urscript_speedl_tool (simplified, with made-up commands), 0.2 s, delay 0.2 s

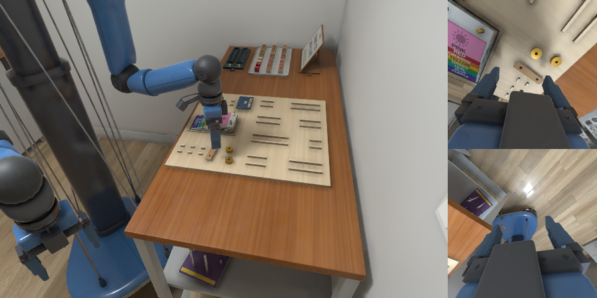R -342 536 320, 0 100 0, -75 0 -66, 94. L -58 560 744, 0 100 1, 15 1 -99, 94. Base. Camera 626, -3 64 77, 100 5 0

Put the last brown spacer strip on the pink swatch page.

right: speedl(in_tool([0.000, 0.000, 0.000, 0.00, 0.00, 0.00]), a=5)
right: rq_move(0)
left: speedl(in_tool([-0.001, 0.035, 0.037, 0.01, 0.00, 0.65]), a=5)
left: rq_move(0)
set_base([0.000, 0.000, 0.00])
